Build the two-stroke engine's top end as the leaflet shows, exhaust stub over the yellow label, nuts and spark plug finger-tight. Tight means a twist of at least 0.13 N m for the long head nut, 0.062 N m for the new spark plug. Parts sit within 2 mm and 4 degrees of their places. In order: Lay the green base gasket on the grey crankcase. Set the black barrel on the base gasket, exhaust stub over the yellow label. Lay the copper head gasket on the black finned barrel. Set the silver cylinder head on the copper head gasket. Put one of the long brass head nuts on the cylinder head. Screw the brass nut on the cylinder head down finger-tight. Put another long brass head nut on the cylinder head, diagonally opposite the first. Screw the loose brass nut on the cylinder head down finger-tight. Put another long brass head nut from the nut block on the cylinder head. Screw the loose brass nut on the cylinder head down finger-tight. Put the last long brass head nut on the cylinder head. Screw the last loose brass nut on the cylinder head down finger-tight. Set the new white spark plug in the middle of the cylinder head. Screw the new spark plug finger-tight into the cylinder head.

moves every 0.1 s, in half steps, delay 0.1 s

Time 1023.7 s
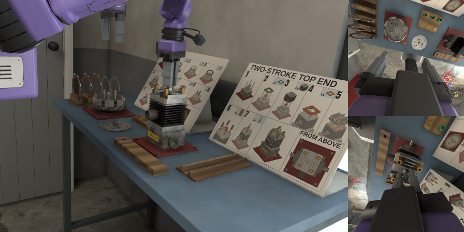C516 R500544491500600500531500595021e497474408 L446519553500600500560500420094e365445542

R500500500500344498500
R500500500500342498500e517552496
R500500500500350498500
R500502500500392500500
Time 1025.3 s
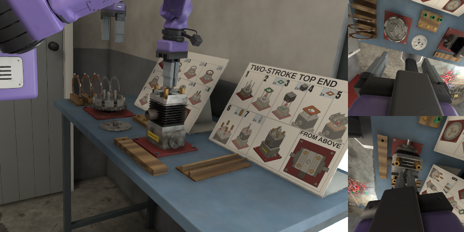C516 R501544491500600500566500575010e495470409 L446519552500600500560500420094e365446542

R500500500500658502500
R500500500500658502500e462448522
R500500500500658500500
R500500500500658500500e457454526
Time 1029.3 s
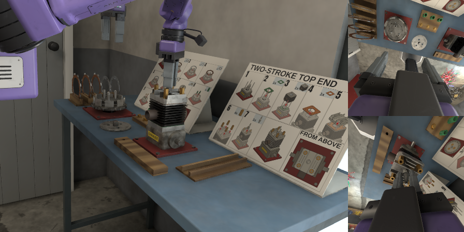C516 R500544491500600500521500598020e497474408 L446519553500600500560500420094e365445542

R502500498500344500500e517548494
R500500498500342500500
R500500498500350500500
R500500500500392498500e509532495
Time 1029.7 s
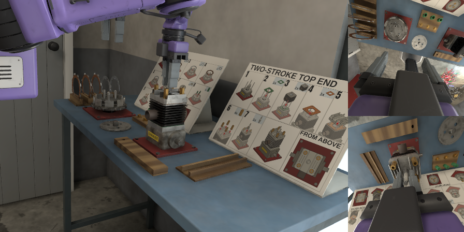C516 R501544491500600500437500577020e500482407 L446519553500600500560500420094e365445542

R500500500500450500479
R498500500500528500500
R500500500500594500500e494476503
R500500500500636500500
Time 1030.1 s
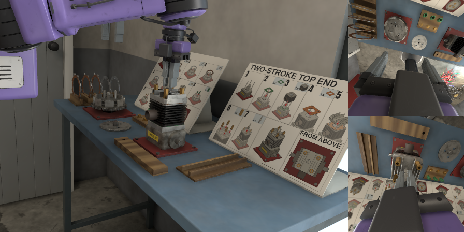C516 R501544491500600500421500561010e501486407 L446519553500600500560500420094e365445542

R500500500500652500500
R500500500500656500500e483452506
R500500500500658500500
R500500500500658502500e481454508
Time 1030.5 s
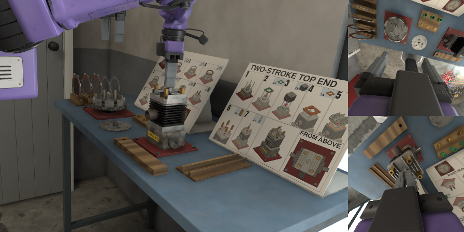C516 R501544491500600500493500600010e499479408 L446519553500600500560500420094e365445542

R500500500500658502500
R500500500500658502500e477454512
R500500500500656500500
R500500500500656500500
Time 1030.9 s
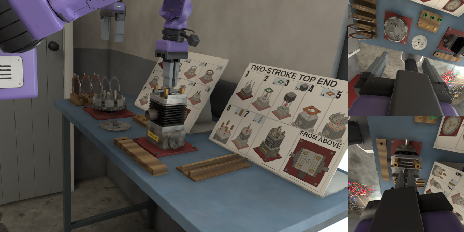C516 R501544491500600500574500568010e495470409 L446519553500600500560500420094e365445542

R500500500500656500500e466450519
R500500500500658502500
R500500500500658502500
R500500500500658502500e457450528
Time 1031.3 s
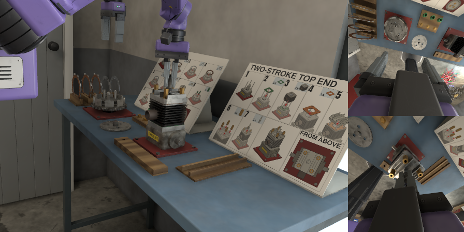C516 R501544491500600500599500485010e490462412 L446519553500600500560500420094e365445542

R500500500500658500500
R500500500500658500500e451456531
R500500500500656500500
R500500500500656500500
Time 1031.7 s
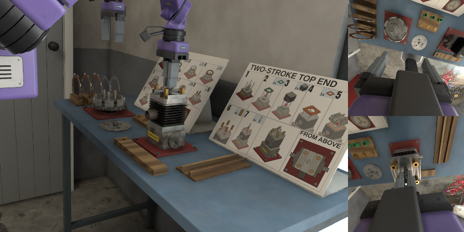C516 R501544491500600500549500413011e482454417 L446519553500600500560500420094e365445542

R500500500500656500500e439464542
R500500500500658500500
R500500500500658500500
R500500500500658500500e437480546
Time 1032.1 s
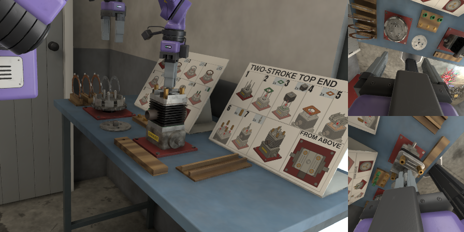C516 R501544491500600500463500407011e472448424 L446519553500600500560500420094e365445542

R500500500500648500500
R500500500500606500500
R500500500500550500510
R500500500500472498509
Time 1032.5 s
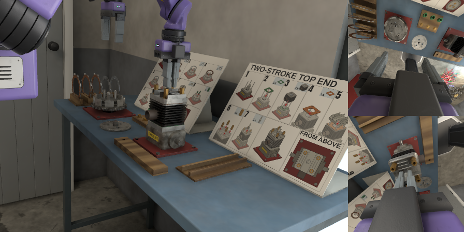C516 R501544491500600500409500458011e463445430 L446519553500600500560500420094e365445542

R500500500500408498500e539508474
R500500500500364498500
R500500500498348500500
R502500500498344500500e565528454
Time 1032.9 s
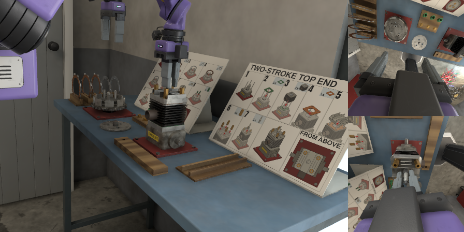C516 R500544491500600501439500421020e467446428 L446519553500600500560500420094e365445542

R500500500500344500500
R500500500500342500500
R500500500500342500500e561540458
R500500498500342498500
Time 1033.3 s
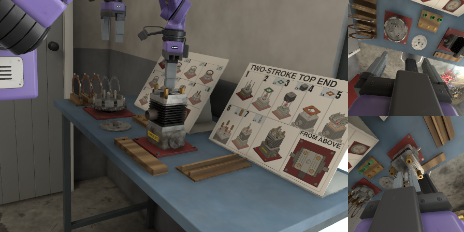C516 R500545491500600500524500403020e477450421 L446519553500600500560500420094e364445542

R502500500500344498500
R500500500500344500500e552550467
R500500500500344500500
R500500500500344500500
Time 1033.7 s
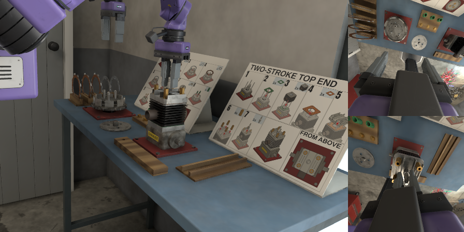C516 R500544491500600500591500458020e486457415 L446519553500600500560500420094e365445542

R502500498500344498500e541554476
R500500500500342498500
R500500500500342498500
R500500500500342500500e530554485
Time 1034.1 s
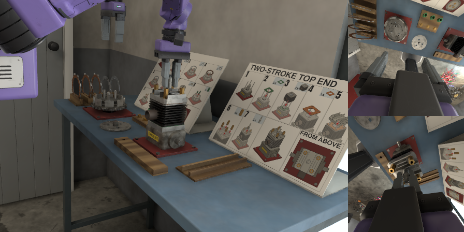C516 R501544491500600500589500545020e493466411 L446519553500600500560500420094e365445542

R500500500500344500500
R500500500500344500500
R500500500500344498500e521550490
R500500500500342498500
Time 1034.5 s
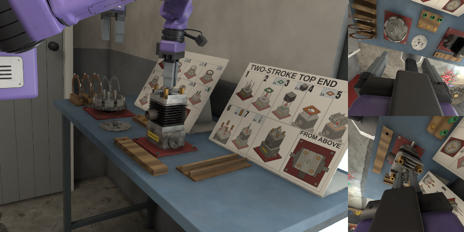C516 R501544491500600500521500598020e497475408 L446519553500600500560500420094e365445542

R500500498500342498500
R500500498500342500500e515548495
R500500500500352500500
R500500500500394500500
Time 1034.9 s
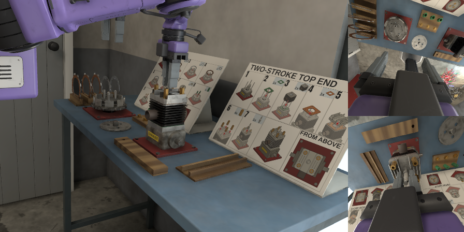C516 R501544491500600500436500577020e500482407 L446519553500600500560500420094e365445542

R500500500500442500500
hold
hold
hold
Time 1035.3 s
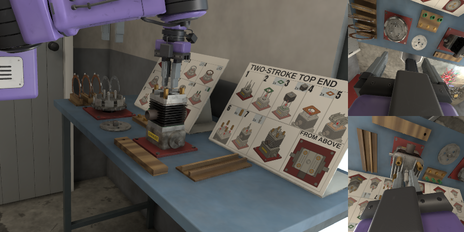C516 R501544491500600500413500550020e501486407 L446519553500600500560500420094e365445542

hold
R500500500500550500480e498492500
R500500500500600500500
R500500500500640500500
R500500500500652500500e488458503
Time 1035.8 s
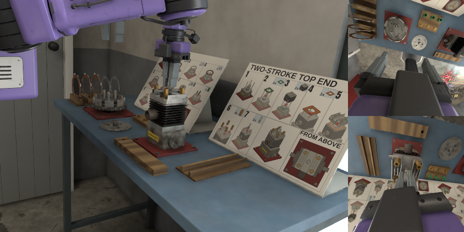C516 R501544491500600500426500567011e501485407 L446519553500600500560500420094e365445542

R500500500500656500500
R500500500500658500500
R500500500500658500500e479450508
R500500500500658500500
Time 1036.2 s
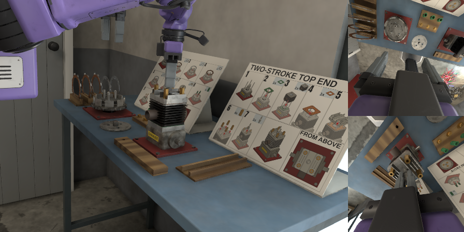C516 R501544491500600500504500600011e498477408 L446519553500600500560500420094e365445542

R500500500500658502500e477454512
R500500500500658502500
R500500500500658502500e472452515
R500500500500656500500
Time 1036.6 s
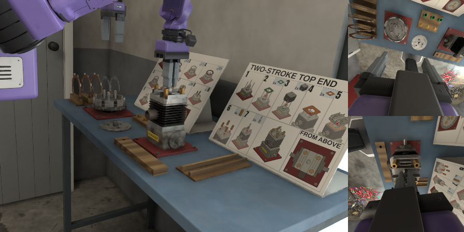C516 R501545491500600500581500559011e494469410 L446519553500600500560500420094e365445542

R500500500500656500500
R500500500500656500500e459450524
R500500500500658502500
R500500500500658502500
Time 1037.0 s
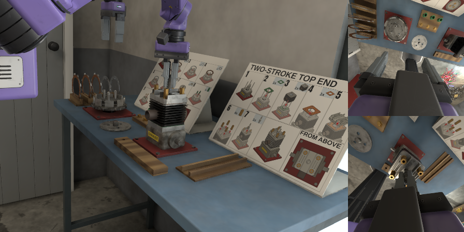C516 R501545491500600500597500474011e488460413 L446519552500600500560500420094e365445542

R500500500500658502500e450454533
R500500500500658500500
R500500500500656500500e446462539
R500500500500656500500
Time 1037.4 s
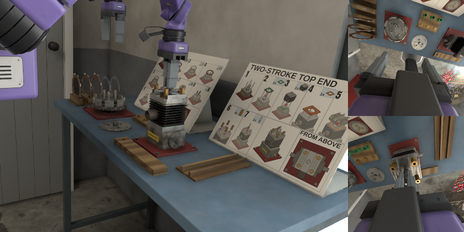C516 R501545491500600500540500408011e480452418 L446519553500600500560500420094e365445542

R500500500500656500500
R500500500500658500500e437474546
R500500500500658500500
R500500500500650500500
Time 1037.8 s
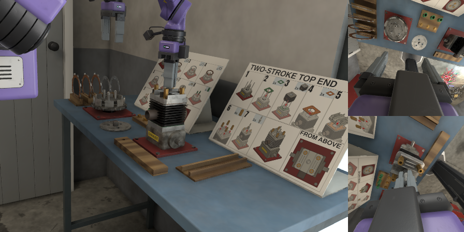C516 R501545491500600500453500412011e470447425 L446519553500600500560500420094e365445542

R500500500500606500500
R500500500500550500510
R500500500500470500509
R500500500500408498500e541510470
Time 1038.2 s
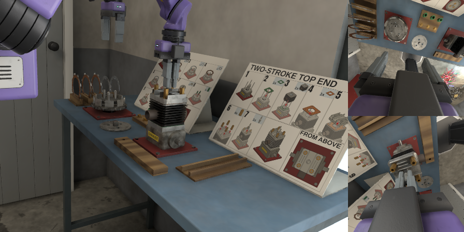C516 R501545491500600500408500460020e462445431 L446519553500600500560500420094e365445542

R500500500500364498500
R502500498500348498500
R502500500500344500500e565526456
R500500500500344500500
